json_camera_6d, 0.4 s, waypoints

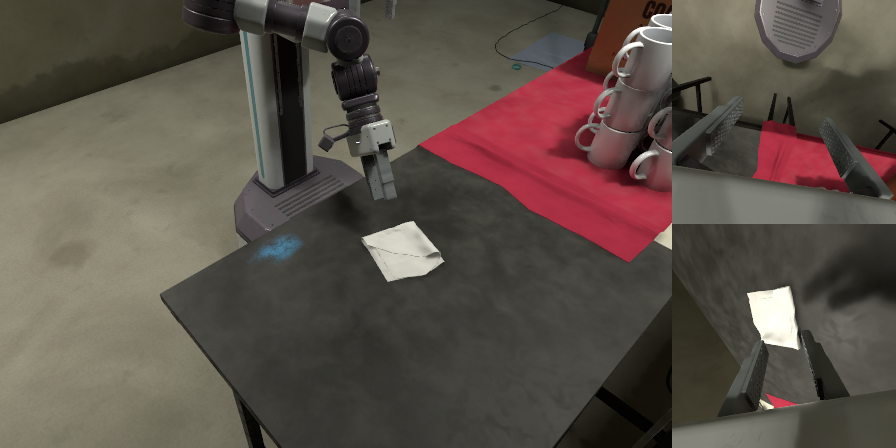R 91 -48 920, 25 95 16, -35 -6 94, 44. L 85 -476 1137, 0 72 69, 75 -46 48, 104. Camera 1407, 0 -73 -69
{"right": {"position": [0.091, -0.048, 0.920], "rotation": [-0.903, 0.293, -0.314, -0.345, -0.061, 0.937], "gripper": 0.044}, "left": {"position": [0.085, -0.476, 1.137], "rotation": [-0.666, -0.516, 0.539, 0.746, -0.459, 0.483], "gripper": 0.104}}

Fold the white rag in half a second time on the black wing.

{"right": {"position": [0.065, -0.130, 0.905], "rotation": [-0.906, 0.290, -0.308, -0.380, -0.235, 0.895], "gripper": 0.070}, "left": {"position": [0.085, -0.476, 1.137], "rotation": [-0.666, -0.515, 0.540, 0.746, -0.458, 0.483], "gripper": 0.104}}
